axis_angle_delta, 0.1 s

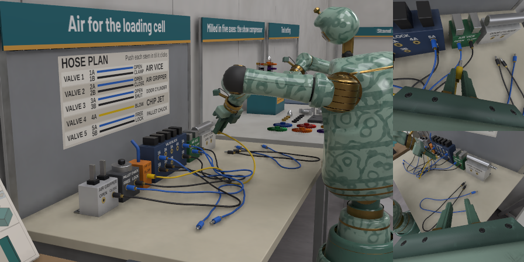R 434 -440 267, 44 63 -64, 82 -58 -1, 28. L 574 -13 155, 53 -24 -82, -41 -91 1, 14. Base. Camera -98 1745 532, 39 -90 -20, -92 -40 0

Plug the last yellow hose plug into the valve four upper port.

left position: 1.9 3.5 -0.3; rotation: 0.02 0.02 1.00 9.8; gripper: 0.5
base: 0.0 0.0 0.0
